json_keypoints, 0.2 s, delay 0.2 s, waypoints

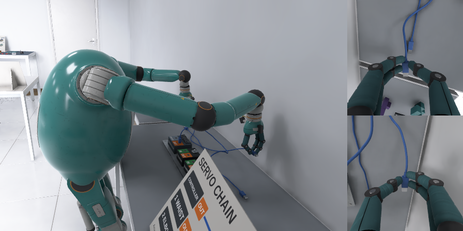R 622 -246 105, 15 1 -99, 97 17 15, 7, tips 0 -13 145, 12 10 146, -12 12 147. L 505 276 87, 12 3 -99, -97 -22 -12, 7, tips 0 14 145, 12 -8 146, -12 -11 147. Base. Camera 6 -1033 582, 29 89 -34, 96 -29 5
{"right": {"points": [603.3, -247.5, 223.3, 608.6, -248.0, 102.7, 635.0, -243.5, 106.9], "thumb": [0.0, -13.1, 145.0], "index": [11.5, 10.4, 146.0], "middle": [-11.5, 11.9, 146.5]}, "left": {"points": [491.4, 272.3, 206.2, 492.4, 272.5, 85.4, 518.4, 278.5, 88.7], "thumb": [0.0, 14.2, 145.4], "index": [11.5, -8.3, 146.1], "middle": [-11.5, -11.2, 146.5]}, "base": [0.0, 0.0, 0.000]}

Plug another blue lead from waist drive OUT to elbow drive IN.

{"right": {"points": [590.8, -232.3, 251.6, 608.9, -230.8, 132.6, 628.3, -228.5, 137.3], "thumb": [0.0, 6.1, 135.7], "index": [11.5, -2.1, 140.6], "middle": [-11.5, -3.4, 139.8]}, "left": {"points": [524.6, 248.3, 224.0, 537.4, 249.8, 104.3, 556.8, 253.2, 108.1], "thumb": [0.0, -5.7, 136.0], "index": [11.5, 5.5, 139.8], "middle": [-11.5, 3.9, 139.7]}, "base": [0.3, 0.2, 0.000]}
